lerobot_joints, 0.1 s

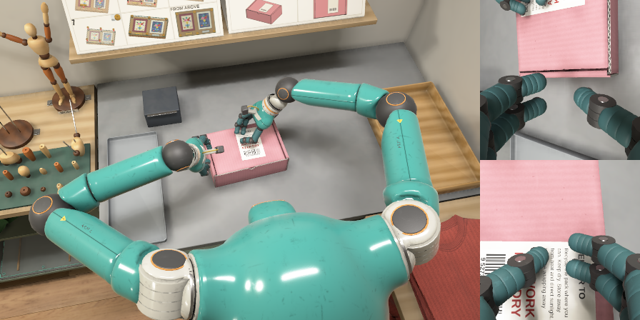R joints 87 42 -88 77 116 -46 34, 532 -9 876, 4 55 -84, 99 7 9, 15, tips 0 -18 146, 12 15 147, -12 12 144. L joints 61 63 -53 133 55 -73 76, 430 119 955, 47 -30 -83, -86 2 -50, 22, tips 0 20 145, 12 -19 146, -12 -19 146. Torso joints 483. Base. Camera -192 150 1944, 51 -11 -85, -20 -98 1
{"right_j1.pos": 86.5, "right_j2.pos": 41.8, "right_j3.pos": -88.0, "right_j4.pos": 77.2, "right_j5.pos": 115.7, "right_j6.pos": -45.5, "right_j7.pos": 34.1, "right_grip.pos": 12, "right_thumb_x.pos": 0.0, "right_thumb_y.pos": -18.2, "right_thumb_z.pos": 146.1, "right_index_x.pos": 11.5, "right_index_y.pos": 15.1, "right_index_z.pos": 146.7, "right_middle_x.pos": -11.5, "right_middle_y.pos": 12.1, "right_middle_z.pos": 143.7, "left_j1.pos": 61.0, "left_j2.pos": 63.1, "left_j3.pos": -53.0, "left_j4.pos": 133.0, "left_j5.pos": 54.9, "left_j6.pos": -72.9, "left_j7.pos": 76.1, "left_grip.pos": 18, "left_thumb_x.pos": 0.0, "left_thumb_y.pos": 20.4, "left_thumb_z.pos": 145.4, "left_index_x.pos": 11.5, "left_index_y.pos": -19.2, "left_index_z.pos": 146.2, "left_middle_x.pos": -11.5, "left_middle_y.pos": -18.7, "left_middle_z.pos": 146.4, "t1.pos": 483.2, "forward.pos": 0.0, "left.pos": 0.0, "turn_left.pos": 0.0}

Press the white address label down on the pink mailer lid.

{"right_j1.pos": 85.9, "right_j2.pos": 41.3, "right_j3.pos": -88.3, "right_j4.pos": 76.4, "right_j5.pos": 115.9, "right_j6.pos": -46.2, "right_j7.pos": 33.7, "right_grip.pos": 13, "right_thumb_x.pos": 0.0, "right_thumb_y.pos": -16.2, "right_thumb_z.pos": 145.3, "right_index_x.pos": 11.5, "right_index_y.pos": 15.7, "right_index_z.pos": 146.6, "right_middle_x.pos": -11.5, "right_middle_y.pos": 17.7, "right_middle_z.pos": 148.8, "left_j1.pos": 61.4, "left_j2.pos": 63.2, "left_j3.pos": -52.8, "left_j4.pos": 133.0, "left_j5.pos": 55.1, "left_j6.pos": -73.1, "left_j7.pos": 76.1, "left_grip.pos": 18, "left_thumb_x.pos": 0.0, "left_thumb_y.pos": 20.4, "left_thumb_z.pos": 145.4, "left_index_x.pos": 11.5, "left_index_y.pos": -19.3, "left_index_z.pos": 146.1, "left_middle_x.pos": -11.5, "left_middle_y.pos": -18.8, "left_middle_z.pos": 146.3, "t1.pos": 482.1, "forward.pos": -0.2, "left.pos": -0.1, "turn_left.pos": 0.0}
